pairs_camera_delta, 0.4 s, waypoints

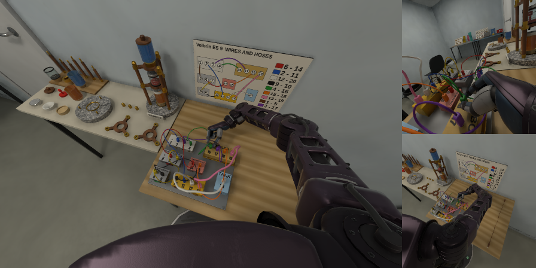R 44 47 644, -26 97 2, -95 -26 17, 1, tips 14 29 104, 16 48 106, 5 38 53, -9 36 47, -18 35 43. Base. Head -5 57. Camera 649, 0 -54 -84

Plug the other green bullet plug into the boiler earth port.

position x=+0 y=+0 z=-1 rotation rx=+0.1 ry=+0.0 rz=-0.1 grip=+2 thumb thumb_x=+0 thumb_y=-2 thumb_z=+0 index index_x=+0 index_y=+2 index_z=+0 middle middle_x=+0 middle_y=+0 middle_z=+0 ring ring_x=+0 ring_y=-1 ring_z=+0 little little_x=+0 little_y=+0 little_z=+0 | base forward=+0 left=+0 turn_left=+0.0 | head pan=-0.1 tilt=+0.0
